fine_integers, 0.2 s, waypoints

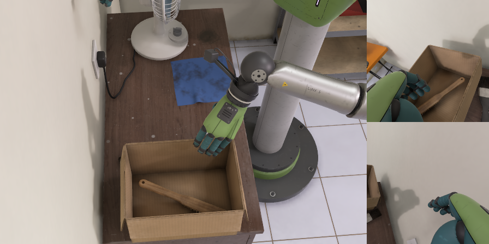R 595 -193 1311, 0 0 -100, 100 0 0, 96, tips 15 -12 123, 21 106 124, 4 106 125, -13 107 122, -28 104 102. L 629 114 1073, -6 -27 -96, -97 -23 12, 70, tips 15 -4 124, 21 -89 126, 4 -90 126, -12 -90 122, -28 -91 109. Camera 1083 465 1991, -39 -38 -84, -70 71 1
59520,-19266,131131,-22223,-22200,-3,9600,1493,-1203,12306,2112,10564,12424,394,10633,12532,-1255,10668,12163,-2816,10435,10223,62947,11388,107303,22729,-17750,1810,7007,1465,-423,12443,2082,-8905,12554,418,-8954,12560,-1242,-8958,12192,-2776,-9115,10857

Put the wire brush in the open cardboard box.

done
